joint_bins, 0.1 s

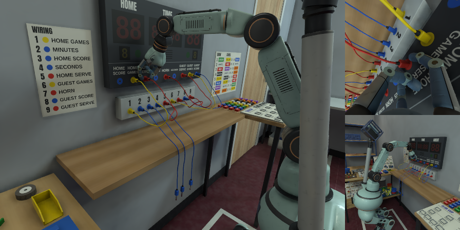R joints -14 12 69 -11 60 16, 601 108 1133, 48 -1 -88, 88 0 48, 39, tips 0 28 101, 25 10 147, -25 10 147. Torso joints 154. Base. Camera -92 719 1262, 62 -72 -32, -74 -67 5

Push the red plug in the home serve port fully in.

128 127 128 128 129 128 66 128 128 128 127 128 127 129 127 128 128 128 128 128
